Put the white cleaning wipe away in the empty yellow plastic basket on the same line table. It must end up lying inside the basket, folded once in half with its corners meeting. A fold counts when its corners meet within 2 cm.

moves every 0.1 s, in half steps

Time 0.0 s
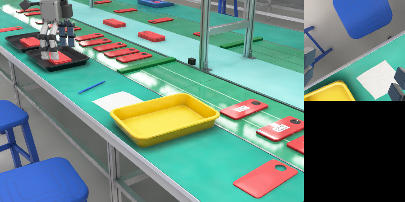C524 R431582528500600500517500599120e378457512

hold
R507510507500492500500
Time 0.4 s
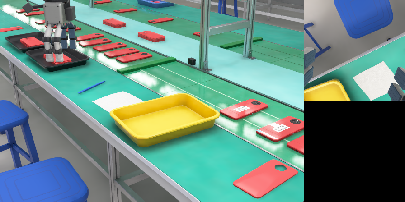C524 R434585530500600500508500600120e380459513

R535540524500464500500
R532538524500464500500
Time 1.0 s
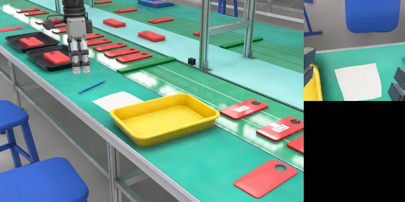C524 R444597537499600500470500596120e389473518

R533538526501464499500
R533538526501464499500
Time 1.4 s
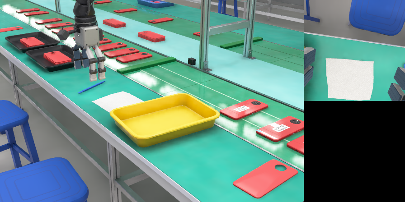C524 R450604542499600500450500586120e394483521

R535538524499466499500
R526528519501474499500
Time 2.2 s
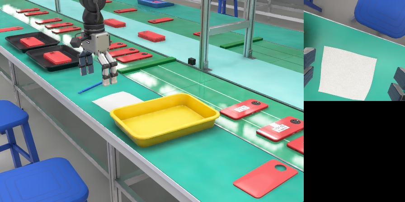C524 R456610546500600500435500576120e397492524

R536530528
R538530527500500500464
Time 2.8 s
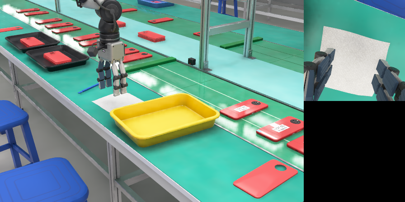C524 R466619554500600500435500576072e400513527

R520542513
R515544511501500499488
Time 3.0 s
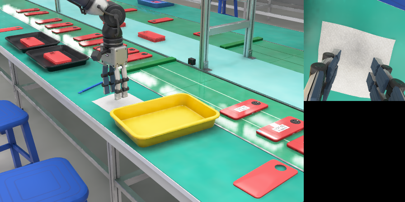C524 R468624555499600500435500576054e401522528

R507538507
R504530504
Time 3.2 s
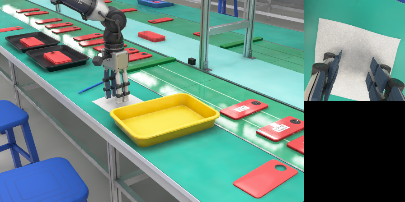C524 R469628556500600500435500576051e400528528

R503522503
R501518501
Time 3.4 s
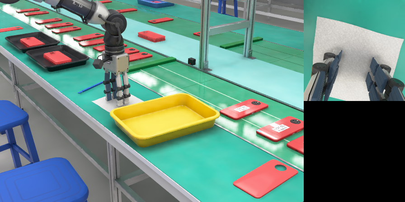C524 R469630556500600500435500576051e400532528

R500510500
hold
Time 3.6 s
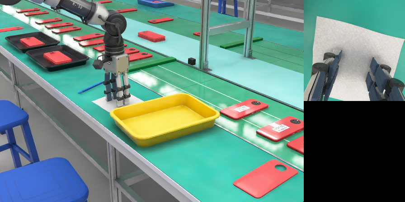C524 R469631556500600500435500576051e400533528

hold
R500506500500500500490
R500504500500500500490
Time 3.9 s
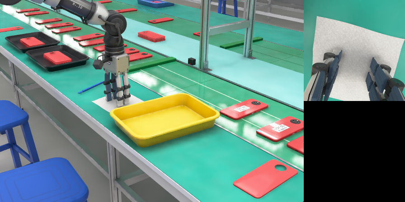C524 R469631556500600500435500576051e400533528

R500504500500500500490
R500502500500500500490
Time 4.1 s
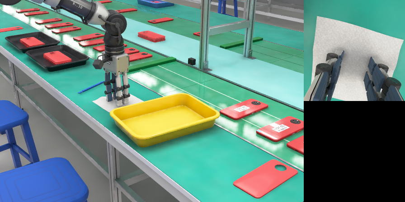C524 R469630556500600500435500576041e400533528

R499504499500500500490
R499506499500500500490
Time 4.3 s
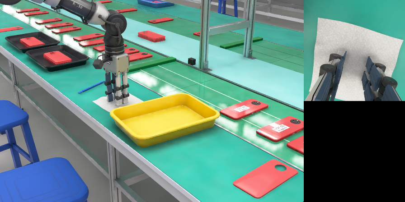C524 R469630556500600500435500576034e400533528

R499506499500500500490
R500508500500500500490
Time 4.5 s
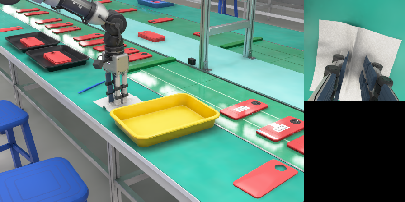C524 R469630556500600500435500576025e400533528

R500508500500500500490
R499508499500500500490
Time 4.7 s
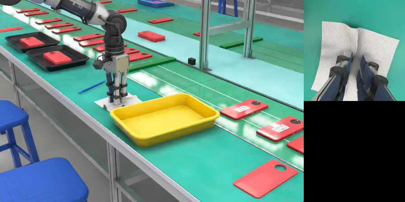C524 R469631556500600500435500576016e400533528

R499506499500500500492
R499504499500500500494
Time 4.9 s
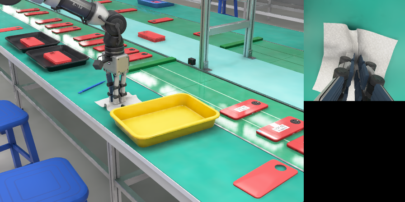C524 R469631556500600500435500576006e400533528

R500498500
R500490500500500500495
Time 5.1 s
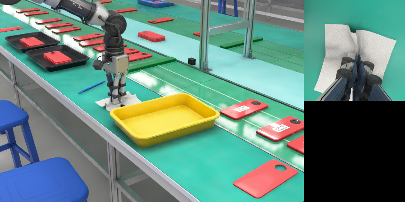C524 R469631556500600500435500576003e400533528

R500474500
R501460499
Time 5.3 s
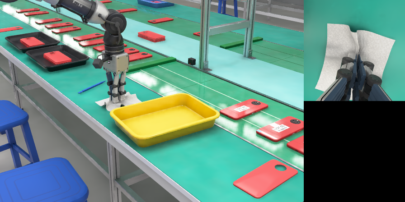C524 R469629556500600500435500576003e400530528

R500444500
R499434499
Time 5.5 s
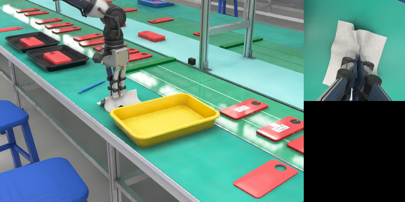C524 R469625556501600500435500576002e400524528

R500422500
R499418499
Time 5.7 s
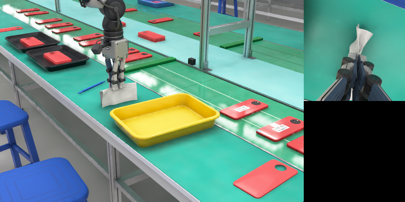C524 R469618556501600500435500576002e400516528

R500418500
R500424500
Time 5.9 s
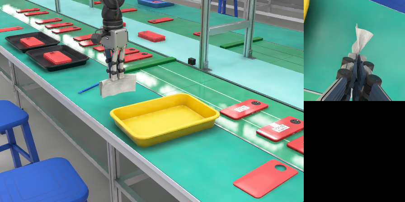C524 R469608556501600500435500576002e400509528

R500452500
R500480500
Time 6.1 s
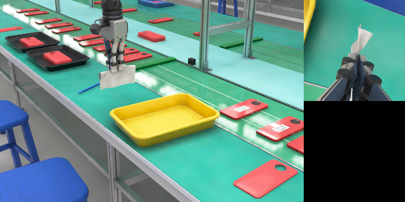C524 R469601556501600500435500576002e399505527

hold
hold
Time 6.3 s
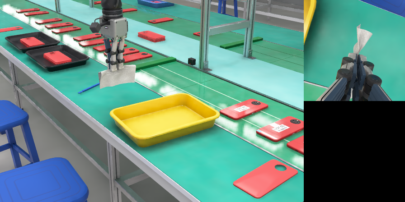C524 R469601556500600500435500576002e399505527

hold
R500500500
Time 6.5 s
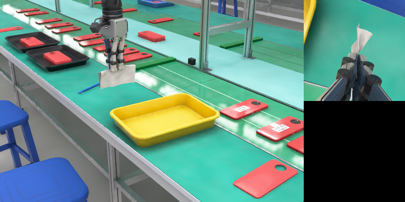C524 R469601556500600500435500576002e399505527

hold
R507498493499502499500
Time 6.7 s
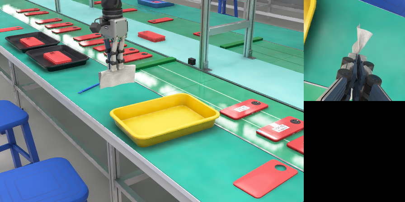C524 R469601556500600500435500576002e399505527

R520492475494504497500
R534490458493508496500
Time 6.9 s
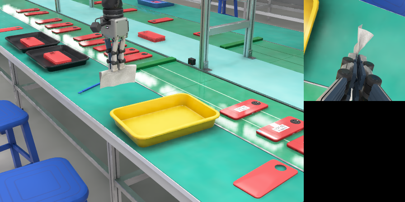C524 R471601554501600499436502577002e400505527

R543494445491508495500
R545504443491510492500
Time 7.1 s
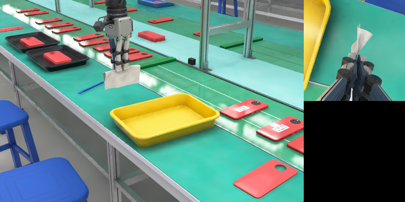C524 R474600550502600497438504578002e401508525

R542512446491508492500
R538516451493508493500
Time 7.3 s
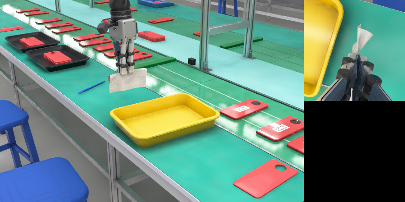C524 R478600545505600494440508580002e402512523

R533518459491508495500
R523516469493506496500
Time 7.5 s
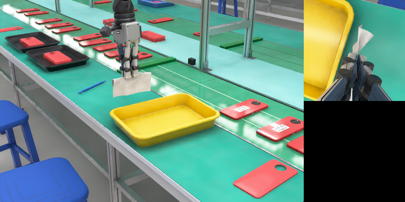C524 R483602539507599490443512582002e403517521

R512510484
hold
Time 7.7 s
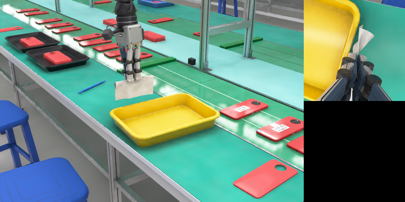C524 R484604537507599489444514582002e403521521

hold
hold
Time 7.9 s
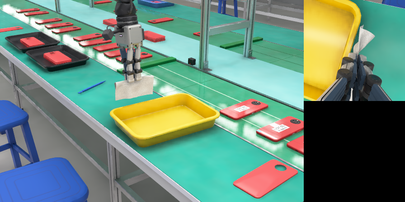C524 R484604537508599488444514582002e403521520

hold
hold
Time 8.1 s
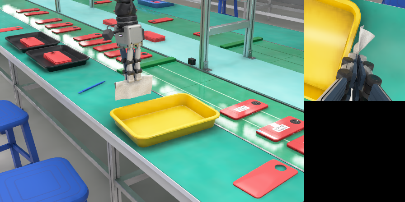C524 R484604537508599488444514582002e403521521

hold
R511526485501500496500
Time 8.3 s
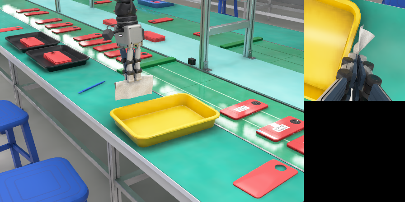C524 R484604537508599488444514582002e403521521

R522550468501500490500
R531562449502500486500
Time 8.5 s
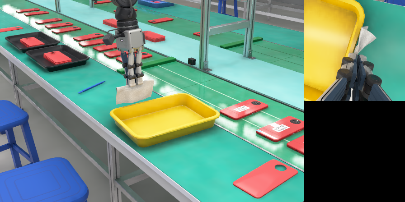C524 R486608534510599489445515582002e404523519

R538550442505500483500
R539544438506500481500
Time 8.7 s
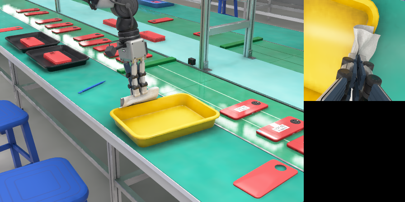C524 R490614528516598490445517582002e404523516

R540544436505502480500
R542544435504502481500
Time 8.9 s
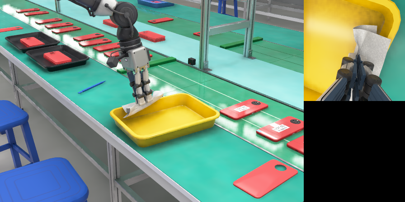C524 R493617523520598492446518582002e405524512

R542542435504502481500
R540532442504502481500
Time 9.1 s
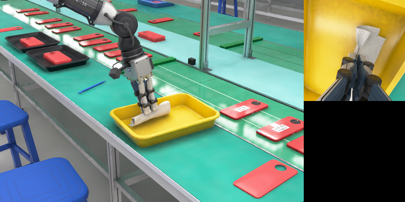C524 R498622515528596493449521583002e406527508

R530526454502502486500
R519512474501500490500
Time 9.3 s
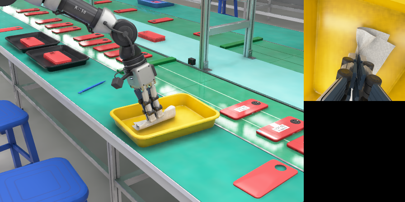C524 R501625511532595494450522584002e406530505

hold
R501500499
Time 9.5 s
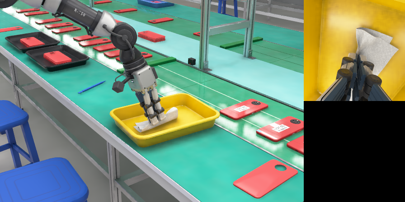C524 R502626509535594494451523584002e406530504

hold
hold
hold
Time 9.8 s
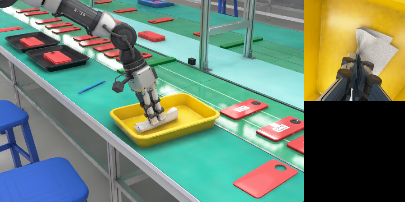C524 R502626509535594494451523584002e406530504

R504496493497502500512
R509494487494502497526
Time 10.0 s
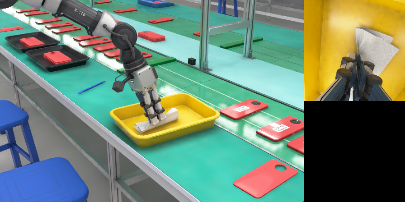C524 R502626508535594494451524584004e406531504

R512492481493502496500
R511490483496502496524
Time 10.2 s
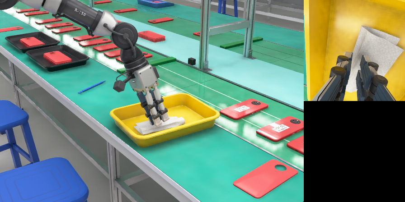C524 R504625506536593491452527583020e406531504

R507478487497502497500
R501466496497500500523
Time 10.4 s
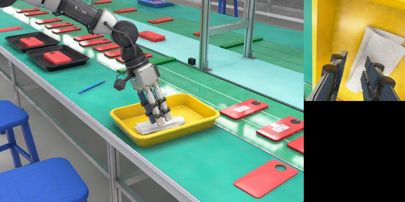C524 R504622505537592490453528584034e406530504

R489446509492500503500
R474434519485500508525
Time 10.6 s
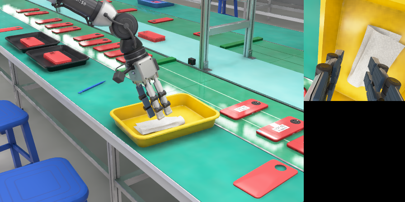C524 R504619505536592488452529583044e406524505

R456434527481502509500
R440448532479502511524
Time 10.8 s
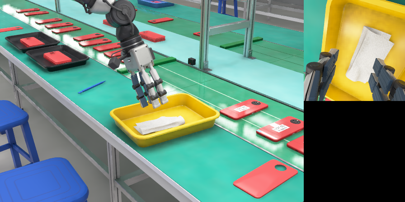C524 R500612508534592482452533581061e406515508

R432458535479502511500
R429462535479502511523
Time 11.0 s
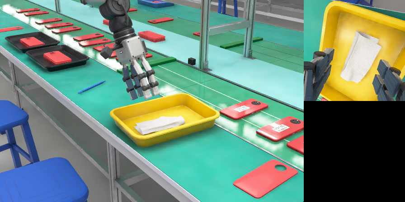C524 R492606512530592474451538578079e404507513

R429464535479502511500
R436466531481502509500
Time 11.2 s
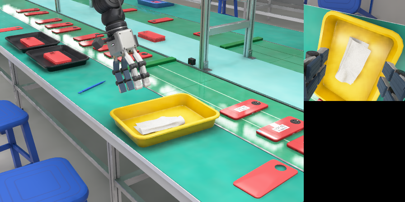C524 R485603516527591467450542576090e402501517

R460478520
hold
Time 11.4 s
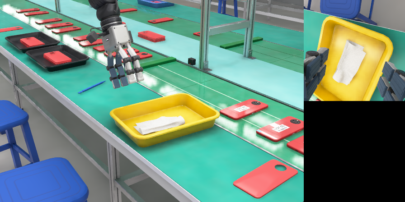C524 R481600518526590464450544574090e400497520

hold
hold
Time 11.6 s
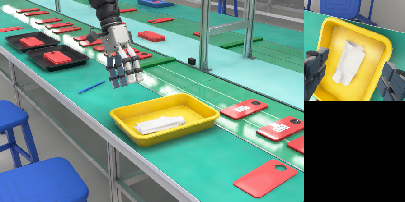C524 R481601517525590464450544575090e400497520

R500500500499500501500
hold
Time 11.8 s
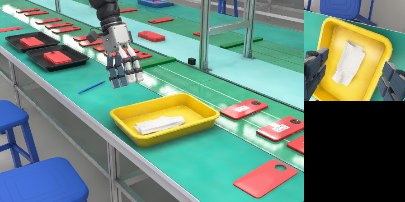C524 R481601517525590464450544574090e400497520

hold
hold
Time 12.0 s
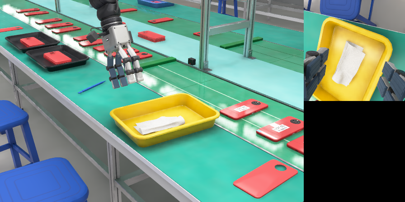C524 R481601517525590464449544574090e400497520

hold
hold
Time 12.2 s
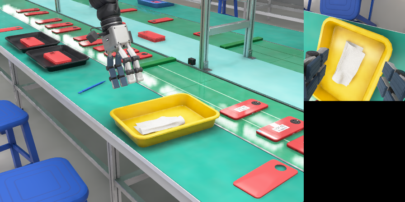C524 R481601517525590464449544574090e400497520

hold
hold
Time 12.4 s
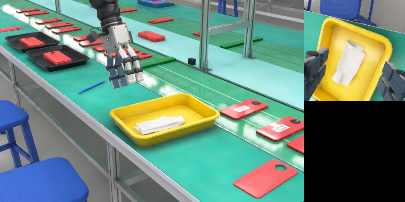C524 R481601517525590464449544574090e400497520

hold
hold
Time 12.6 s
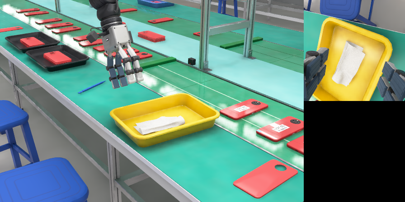C524 R481601517525590464449544574090e400497520

done
